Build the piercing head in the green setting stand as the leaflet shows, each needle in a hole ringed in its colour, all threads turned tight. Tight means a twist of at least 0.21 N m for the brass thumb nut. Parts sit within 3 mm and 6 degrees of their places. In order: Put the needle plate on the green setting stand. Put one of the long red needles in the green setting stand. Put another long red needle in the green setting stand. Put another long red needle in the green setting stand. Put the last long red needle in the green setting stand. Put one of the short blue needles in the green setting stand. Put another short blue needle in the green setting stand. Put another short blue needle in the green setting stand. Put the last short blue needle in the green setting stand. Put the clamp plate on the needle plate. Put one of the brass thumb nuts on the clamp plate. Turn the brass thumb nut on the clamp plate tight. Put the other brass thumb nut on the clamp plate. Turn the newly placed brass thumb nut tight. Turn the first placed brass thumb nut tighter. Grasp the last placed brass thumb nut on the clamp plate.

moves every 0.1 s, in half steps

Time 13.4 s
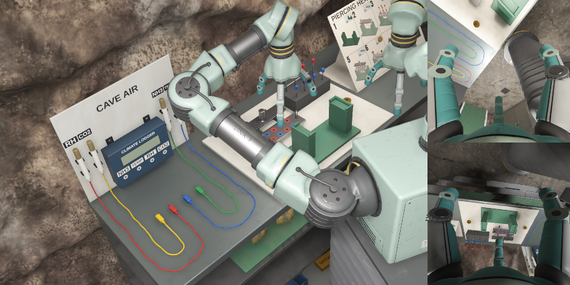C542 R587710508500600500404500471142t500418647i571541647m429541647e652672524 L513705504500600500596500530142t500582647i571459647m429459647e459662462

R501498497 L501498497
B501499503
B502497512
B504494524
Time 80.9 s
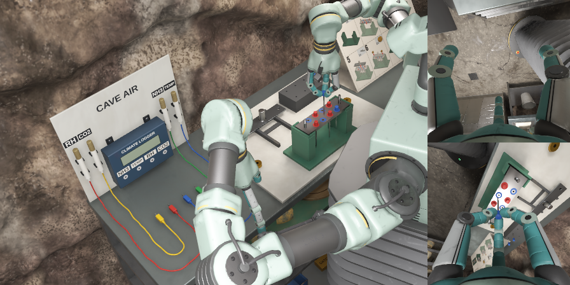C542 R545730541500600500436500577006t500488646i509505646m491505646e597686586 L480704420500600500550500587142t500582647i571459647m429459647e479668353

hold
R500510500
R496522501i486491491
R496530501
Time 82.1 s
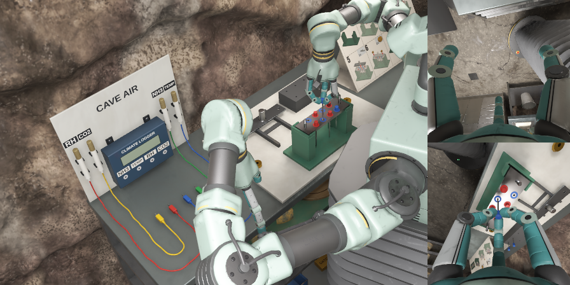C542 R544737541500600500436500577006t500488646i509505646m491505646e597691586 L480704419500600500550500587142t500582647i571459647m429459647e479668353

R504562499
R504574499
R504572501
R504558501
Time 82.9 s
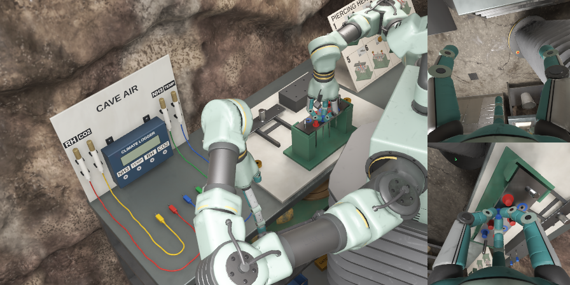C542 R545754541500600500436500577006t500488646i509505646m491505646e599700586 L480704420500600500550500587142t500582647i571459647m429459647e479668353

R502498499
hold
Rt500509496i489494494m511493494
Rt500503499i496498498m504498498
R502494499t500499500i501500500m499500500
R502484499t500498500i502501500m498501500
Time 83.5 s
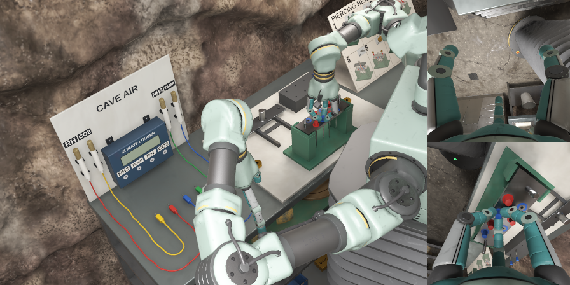C542 R545754541500600500436500577008t500487646i510506646m490506646e599700586 L480704419500600500550500587142t500582647i571459647m429459647e479668353

R501468502t500497500i503501500m497502500
R502446506500506500500t500496500i503502500m497502500
R503434514502514499500t500495500i504503500m496503500
R505442537502528499500t500497500m496502500
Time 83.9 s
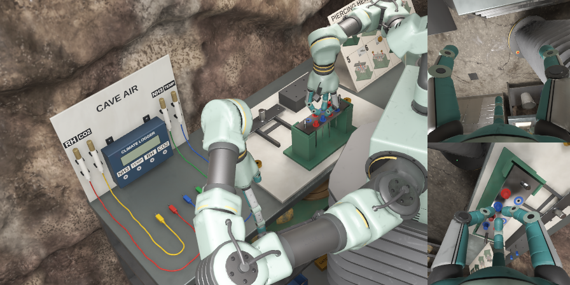C542 R545746542500600500439500579016t500483646i514507646m487508646e599696587 L480704420500600500550500587142t500582647i571459647m429459647e479668353

R505462560500538500500i503502500m497502500
R507482578500544500500
R507492585500546500500
R508498586500546500500
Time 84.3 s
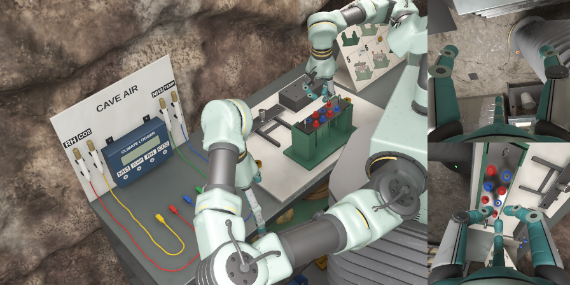C542 R545742554500600500459500591022t500481646i516509646m484509646e607693587 L480704420500600500550500587142t500582647i571459647m429459647e479668353

R506498587500546500500
R505500585500544500500
R505498585502544499500
R507500585502546499500
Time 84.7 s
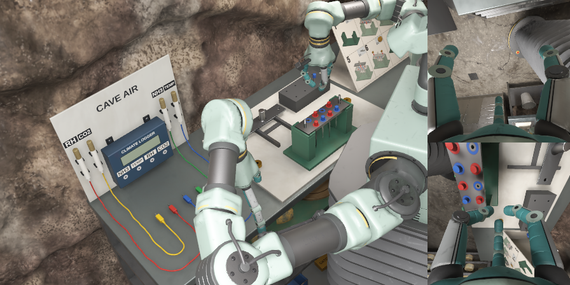C542 R546742570500600499486501599022t500481646i517509646m484509646e614693587 L480704420500600500550500587142t500582647i571459647m429459647e479668353

R507498585502546499500
R507498585502546499500
R507498583501544502500
R505498583501544502500
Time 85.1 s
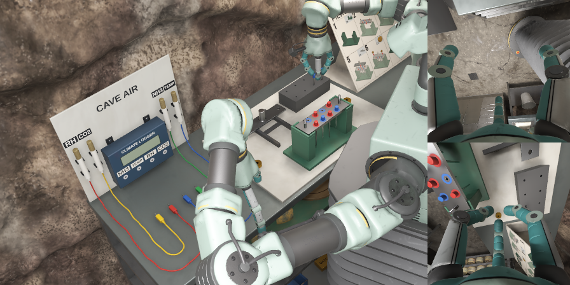C542 R547742585500600500514500599022t500481646i517509646m484509646e617693586 L480704420500600500550500587142t500582647i571459647m429459647e479668353

R505498585501546502500
R505498585502546499500
R507500585502546499500
R505510579502544499500
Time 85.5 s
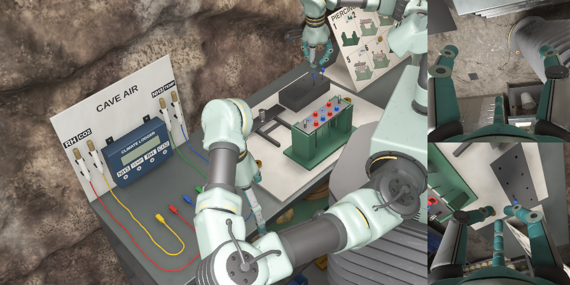C542 R548742600500600500540500592022t500481646i517509646m484509646e616693586 L480704420500600500550500587142t500582647i571459647m429459647e479668353

R505524573502544499500
R503546550502546499500
R502564529503544501500
R503572509501534502500
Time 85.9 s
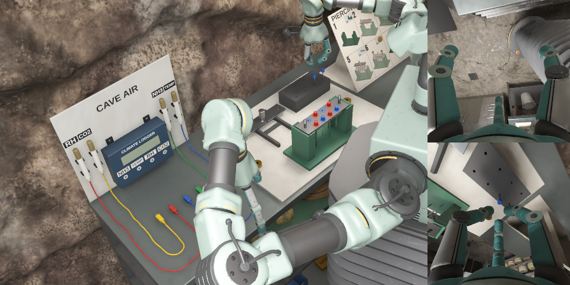C542 R548749610501600500564500577022t500481646i517509646m484510646e615696587 L480704420500600500550500587142t500582647i571459647m429459647e479668353

R503570501501522502500
R502556499
R501542497
R501524497500502500500
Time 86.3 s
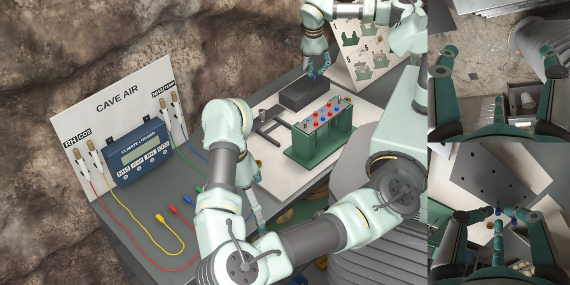C542 R548761611500600500571500571022t500481646i517509646m484510646e615701586 L480704420500600500550500587142t500582647i571459647m429459647e479668353

hold
hold
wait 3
Rt500504500i496498500m504498500
R503500497
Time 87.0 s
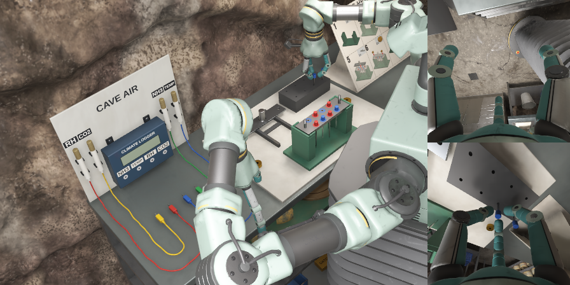C542 R548762611500600500571500570021t500482646i516509646m484509646e615701586 L480704420500600500550500587142t500582647i571459647m429459647e479668353

Rt500504500i496498500m504498500
R505502496t500504500i496498500m504497500
R503500497t500504500i496498500m504498500
R503498497t500504500i496498500m504497500
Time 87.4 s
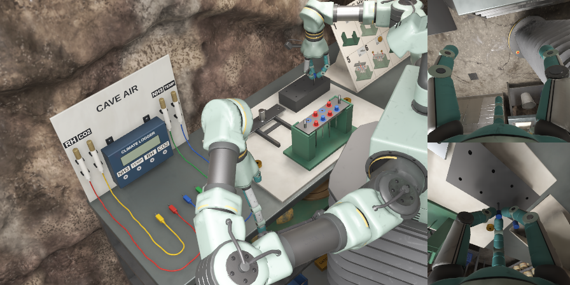C542 R549763611500600500571500570010t500487646i512507647m489507647e615702586 L480704420500600500550500587142t500582647i571459647m429459647e479668353

R501486497t500499500i499500500m501500500
R501470497t500504498i494496496m506496496
R501442497502498499500t500509495i488492492m513493492
R501414497502496499500t500513493i484491489m516491489
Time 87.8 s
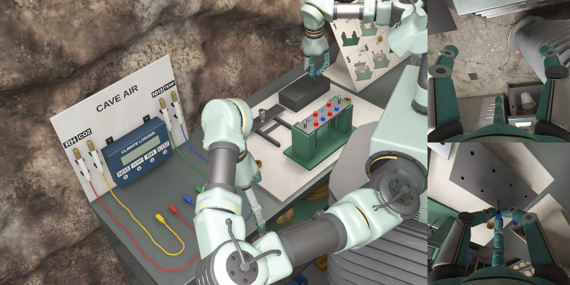C542 R549759611500600500571500570008t500488646i510506646m490505646e615700586 L480704420500600500550500587142t500582647i571459647m429459647e479668353

R501390497500490500500i485492490m515492490
R502376495500486500500i485492491m515492491
R500372483500482500500
R500378464500482500500
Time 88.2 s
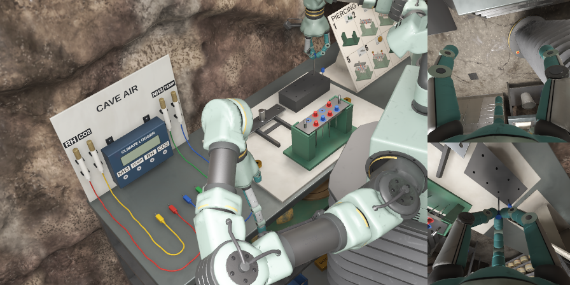C542 R549739610500600500566500575006t500489646i510506646m490505646e615692587 L480704420500600500550500587142t500582647i571459647m429459647e479668353

R496404431500480500500i486491491
R498434401500480500500
R497466380499480498500e500498500
R498484371499482498500
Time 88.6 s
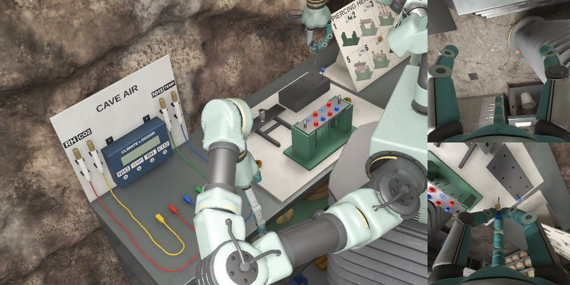C542 R548726595500600501556499583006t500489646i510505646m490505646e616687586 L480704420500600500550500587142t500582647i571459647m429459647e479668353

R497496367499482498500
R497500367500480500500
R497500367498480501500
R495500370498480501500
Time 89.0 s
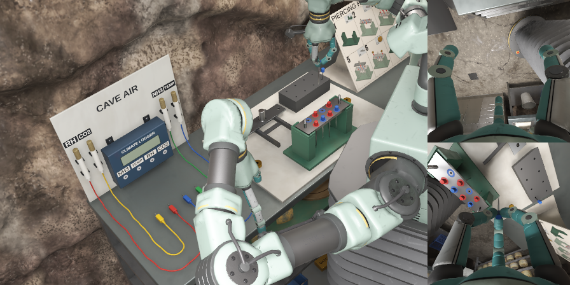C542 R547726573500600502546499589006t500489646i510505646m491505646e613688587 L480704420500600500550500587142t500582647i571459647m429459647e479668353

R496502378497482499500
R498508394497482499500
R499516428498486501500
R501524461498490501500
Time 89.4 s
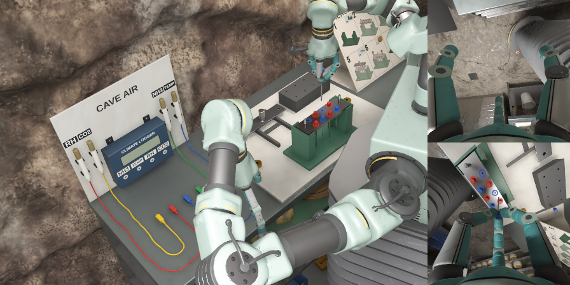C542 R546727554500600501536499593006t500489646i510505646m491505646e604689587 L480704419500600500550500587142t500582647i571459647m429459647e479668353

R501518485
hold
hold
hold
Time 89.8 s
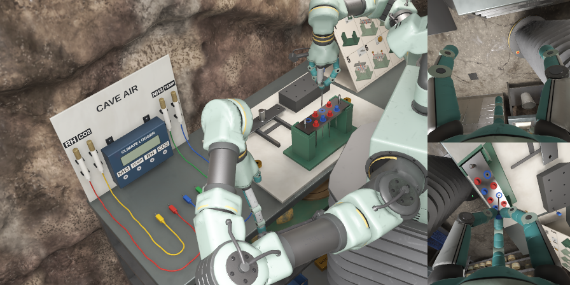C542 R546730552500600500534500594006t500489646i510505646m491505646e604691587 L480704420500600500550500587142t500582647i571459647m429459647e479668353

hold
R504510501
R508520504
R508528504
R505526502
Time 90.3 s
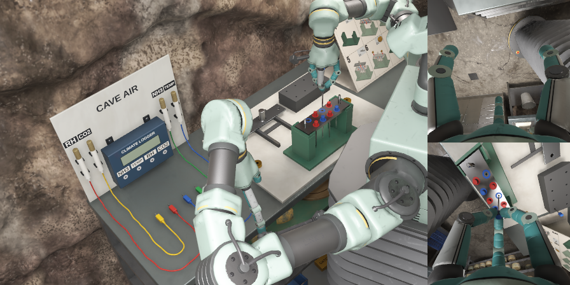C542 R547733553500600500535500594006t500489646i510505646m491505646e605693587 L480704420500600500550500587142t500582647i571459647m429459647e479668353

R502516499
hold
hold
R501498497
hold
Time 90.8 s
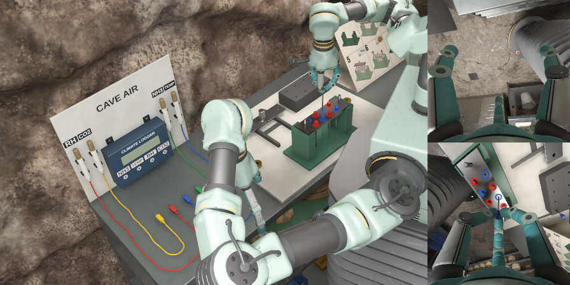C542 R547735553500600500535500594006t500489646i510505646m491505646e605694587 L480704420500600500550500587142t500582647i571459647m429459647e479668353

R502500499
R502508499
R502520499
R502544499e499534498
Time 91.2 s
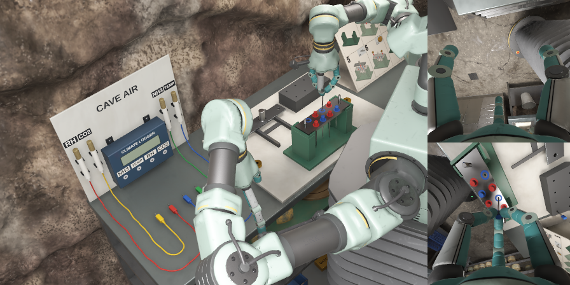C542 R547737553500600500534500594006t500489646i510505646m491505646e605695587 L480704420500600500550500587142t500582647i571459647m429459647e479668353

R502562499e506542498
R500574500
R500570500
R502558499
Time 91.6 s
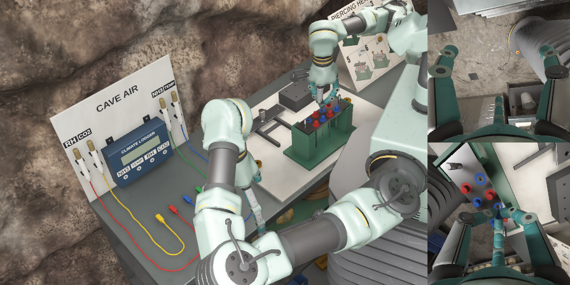C542 R546750553500600500535500594006t500489646i510505646m491505646e607702586 L480704420500600500550500587142t500582647i571459647m429459647e479668353

R504540499
R504520499
Ri487491492m514491491
R502500499
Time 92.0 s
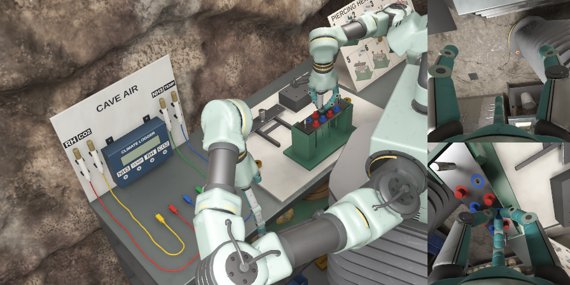C542 R546754553500600500534500594006t500489646i510505646m491505646e608704586 L480704419500600500550500587142t500582647i571459647m429459647e479668353

hold
hold
Rt500506497i493496496m507496496
R502494499t500499500i499500500m501500500
R502482499t500498500i501501500m499501500
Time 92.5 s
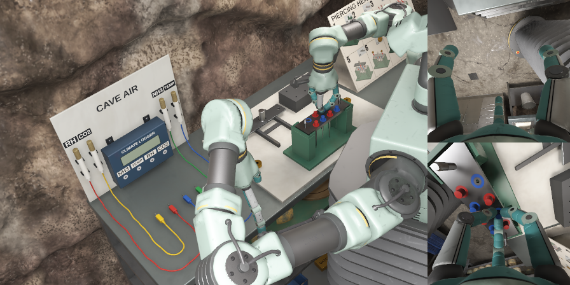C542 R546754553500600500535500594009t500487646i511506646m490506646e608704586 L480704420500600500550500587142t500582647i571459647m429459647e479668353

R503466501t500497500i502501500m498501500
R505442513500502500500t500497500i503502500m497502500
R507428531500506500500t500497500i504502500m497502500
R514440569500516500500m496502500
